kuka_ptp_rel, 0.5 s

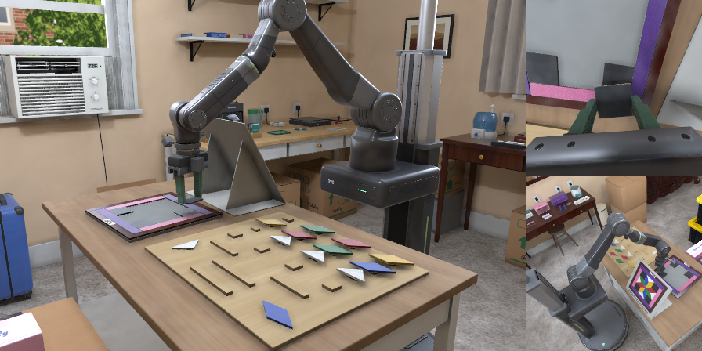R joints 11 58 71 0 52 61, 624 -171 68, -1 1 -100, -95 -30 0, 53. Torso joints 534. Base. Camera 1174 888 428, -59 -77 -25, -80 60 0

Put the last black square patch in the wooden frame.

PTP_REL {A1 9.44, A2 5.72, A3 -10.63, A4 0.00, A5 4.69, A6 -0.71}
GRIP(49.5)
